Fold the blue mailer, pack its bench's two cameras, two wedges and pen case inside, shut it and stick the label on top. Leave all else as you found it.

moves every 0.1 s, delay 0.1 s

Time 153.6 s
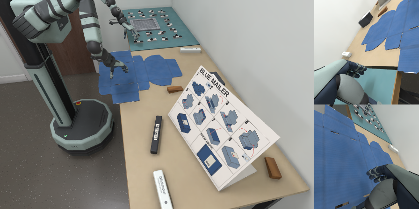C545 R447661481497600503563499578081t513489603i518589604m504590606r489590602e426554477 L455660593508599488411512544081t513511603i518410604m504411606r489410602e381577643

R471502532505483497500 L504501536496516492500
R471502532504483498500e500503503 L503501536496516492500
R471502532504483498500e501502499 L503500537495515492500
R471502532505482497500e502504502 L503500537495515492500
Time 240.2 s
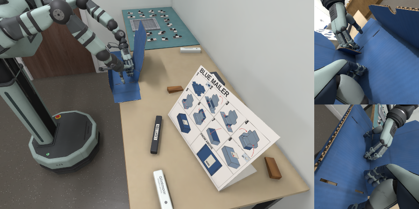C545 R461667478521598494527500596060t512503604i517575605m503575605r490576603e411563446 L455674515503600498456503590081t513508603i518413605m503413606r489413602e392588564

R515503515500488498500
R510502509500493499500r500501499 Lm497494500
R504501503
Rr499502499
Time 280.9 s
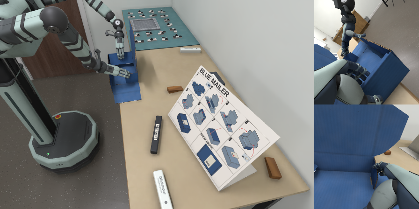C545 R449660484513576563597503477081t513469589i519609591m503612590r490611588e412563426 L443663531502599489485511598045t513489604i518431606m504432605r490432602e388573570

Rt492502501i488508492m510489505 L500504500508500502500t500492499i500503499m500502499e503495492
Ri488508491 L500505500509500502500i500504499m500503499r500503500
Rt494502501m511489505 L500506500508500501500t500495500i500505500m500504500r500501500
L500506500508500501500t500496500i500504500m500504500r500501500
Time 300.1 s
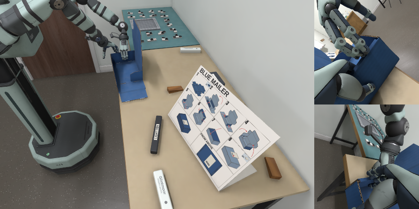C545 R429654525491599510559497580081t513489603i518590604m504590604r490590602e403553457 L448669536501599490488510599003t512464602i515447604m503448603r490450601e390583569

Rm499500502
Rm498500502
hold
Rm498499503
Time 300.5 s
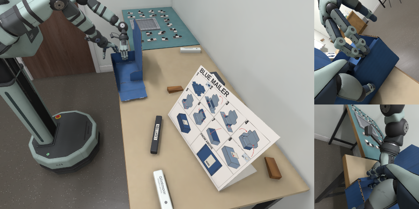C545 R429654525492599511559496580081t513489603i518590604m504590604r490590602e403553457 L448669536501599490488510599003t512464602i515447604m503448603r490450601e390583569

Lt502476486i502514495m501506497r500503499
R497510497 Lt501482491i502510497m501504498r500502499
R497511496 Lt500487494i501507498m501503499r499501500
R497512496m498499503 Lt500489496i500505499m500501500
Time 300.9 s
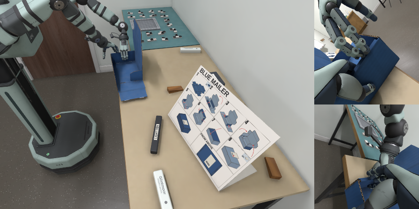C545 R429654525493599511559495580081t513489603i518590604m504590605r490590602e403553457 L448669536501599490488510599004t512465603i517447605m504448603r490450601e390583569

R498512495 Lt500491496i500503499
R498513495 L499498498t500492497i500502500m500499500
Lt500493497
R498514496 Lt501494498i500502500
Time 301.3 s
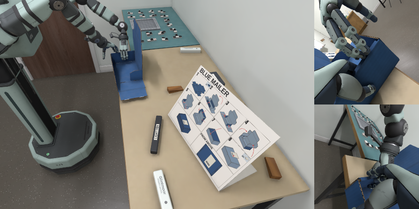C545 R429654525493599512559494580081t513489603i518590604m504592605r490590602e403553457 L448669536501599490488510599006t511466603i517447605m504447604r489450601e390583569

Rm497497502 Lt501492497m500501500
Rm497496502 Lt502493498
Lm500501501
Rm497495502 Lr501500500
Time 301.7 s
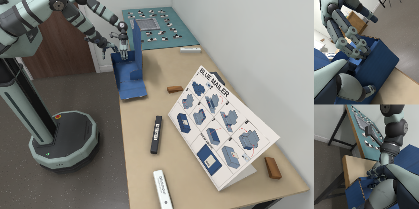C545 R428654525493599513559494580081t513489603i518590604m504592605r490590602e403554457 L448669536501599490488510599007t511467604i517447605m504448604r489450601e390583569

hold
Rm496495503 Lt502492497i500503499m500501500
Rm496495503
Rm496495503 Li500502499m500502499r500499500
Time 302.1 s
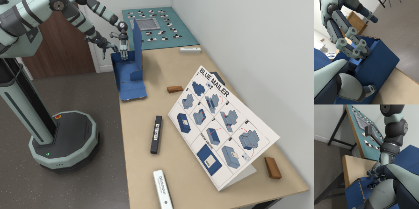C545 R429654525493599513559494580081t513489603i518590604m504591605r490590602e404554457 L448669536502599490488510599006t512466604i517447605m504448605r490450601e390583569

Rm497495503 Lt501493498m500501500
Rm497495503 Lt501497499i500501500r499500500
Rm497495503 Lt500501500i500501500m500499500r500501500
Li500499500r501500500
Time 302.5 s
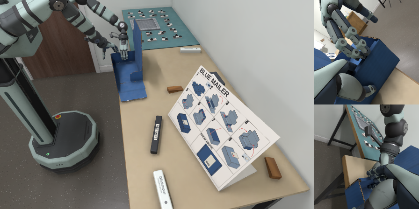C545 R429654525494599513559494580081t513489603i518590604m503590605r490590602e404554457 L448669536502599490488510599007t512467604i517446605m504448605r490449601e390583569

Lr501499500
Rm498495503 Lt501500500i500498500m500498500r500498500
Lt500501500i500498500m500498500r500497500
Lt500506500i500495500m500494500r500494500
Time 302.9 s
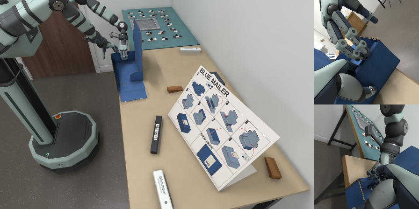C545 R429654525494599513559494580081t513489603i518590604m503590605r490590602e403554457 L448669535501599490489510599011t512469604i517445605m504446605r490448601e390583569

Lt501514500i500492500m500491500r500491501
Rm498494502 Lt501516500i500489500m500489500r499489501
Lt501513500i500491500m500491500r499491500
Li500495500m500495500r499494500
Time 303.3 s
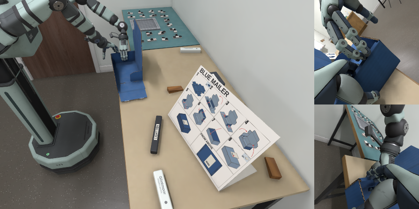C545 R429654525494599513559494580081t513489603i518590604m503590605r490590602e403554457 L448669535501599490489510599033t512482604i517436605m504436605r490438602e390583569

Rm498494503 Li500499500m500499500
Li500502500
hold
R498508495m499494503 L500496500
R498499494 L500490500
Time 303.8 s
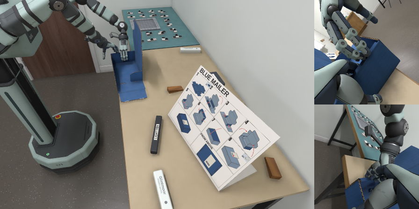C545 R429654525493599512559494580081t513489603i518590604m503590605r490590602e403554457 L448669536501599490489510599040t513487604i517434605m504434605r489434602e390583569

R498491494 L500485500
R498484495m499492502 L499483499
R498483496m500500499 L498486499
Rm501504498 L497493499
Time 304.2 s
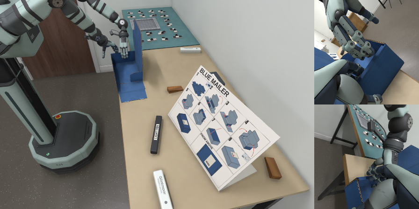C545 R429651524490599509559499581081t513489603i518590604m502585608r490590602e402550456 L448664536501599489489511599040t513487604i517435605m504434605r489434602e389578570

R499498499
R500500500m501504498
hold
hold
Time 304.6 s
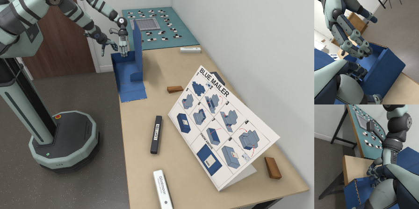C545 R429648523489599508559500581081t513489603i518590604m503589606r490590602e401548455 L448662536501599490489511599040t513487604i517435605m504434605r489434602e389577570

hold
L498499498
hold
hold
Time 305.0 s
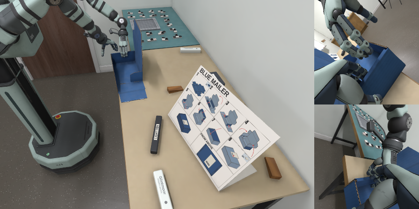C545 R428648523489599508559500581081t513489603i518590604m503590605r490590602e401548455 L448662536501599490489511599040t513487604i517435605m504434605r489434602e389576570

hold
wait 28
R503495478499506498500 L501488498503499500500t500501500i500499500m500499500r500499500
R507491457497512497500e498484477 L503477498505498501500t500505500i500495500m500496500r500496500
R508489448496514496500 L504473494506498501500t500508500i500492500m500492500r500492500
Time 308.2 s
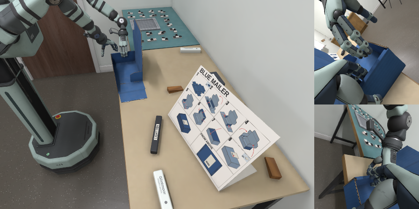C545 R429648520491599507562500578081t513489603i518590604m503590605r490590602e401546453 L448660536501600491488509599040t513487604i517435605m504434605r489434602e389574569

R508490448496513496500 L504476491506498501500t500511500i500490500m500490500r500490500
R509490450496513496500 L506483491504496500500t500509500i500491500m500491500r500491500
R511491452496512496500 L507490490502493500500
R516495455499505496500 L507495488501491500500t500503500
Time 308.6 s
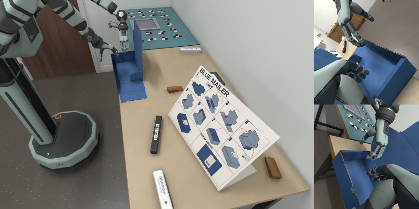C545 R433644497498600503577500564081t513489603i518590604m503590605r490590602e398538443 L451651533500600499484501599060t512497604i517424605m504424605r489424602e389565566

R522498456502497495500 L507497486501491500500
R526501457504491495500 L508499484500491500500
R529503458505489495500 L508499482500491500500
R530504459505488495500 L508499483500491500500
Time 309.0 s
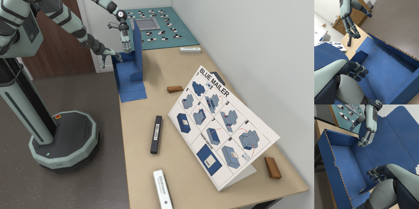C545 R443643478505600505576493565081t513489603i518590604m503590605r490590602e399538426 L455649528500600500470500595066t512500604i517422605m504422605r489421602e389564563

R530503460505487495500 L508499484500490500500
R529503461505487495500 L508499484500490499500
R527503463505489495500 L507499485500491499500
R516502477503493497500 L504499491500495500500
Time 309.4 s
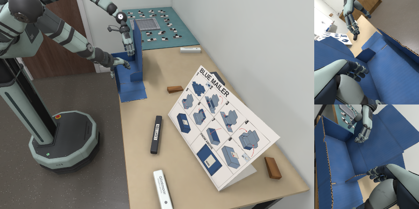C545 R457645460510598514562483577081t513489603i518590604m503590605r490590602e402548407 L459649520500600500456500590066t512500604i517422605m504422605r489421602e391563559

R504500493 L501500497
hold
hold
R499499501
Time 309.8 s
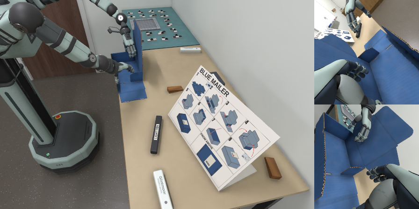C545 R462645454512598517556479580081t513489603i518590604m503590605r490590602e402552403 L460650518500600500452500588066t512500604i517422605m504422605r489421602e392564557

hold
L499499500
L499499502
hold
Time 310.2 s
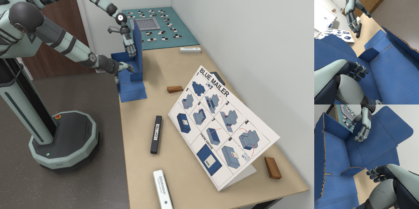C545 R462645454512598517556479580081t513489603i518590604m503590605r490590602e402552403 L460649518500600500452500588066t512500604i517422605m504422605r489421602e392564557

hold
hold
hold
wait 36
R508504501497507503500
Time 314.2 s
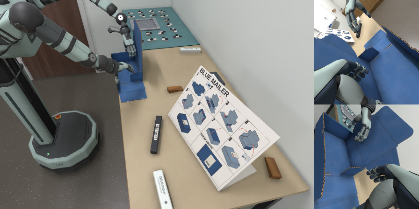C545 R462645454512598517557479580081t513489603i518590604m503590605r490590602e402552403 L460649518500600500452500588066t512500604i517422605m504422605r489421602e391564557

R518508500494514506500
R522510500493516508500
R522510501493516508500
R521511500493515507500
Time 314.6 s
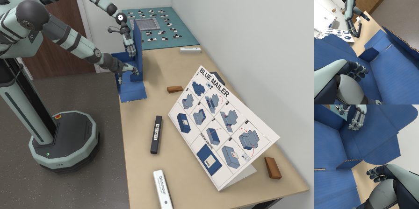C545 R469649454506599509570489571081t513489603i518590604m503590605r490590602e405553410 L460649518500600500452500588066t512500604i517422605m504422605r489421602e392564557

R521510500493515507500
R519510500493516508500
R517511500494515507500
R515519500495512505500
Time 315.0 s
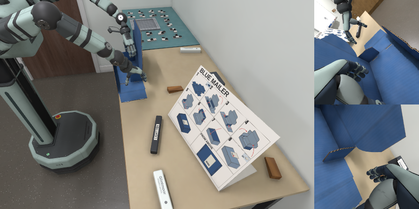C545 R478654453494600499585506552081t513489603i518590604m503590605r490590602e410557421 L460649518500600500452500588066t512500604i517422605m504422605r489421602e391564557

R513529501496508503500
R507539501
R502543500
R499528500500500500500
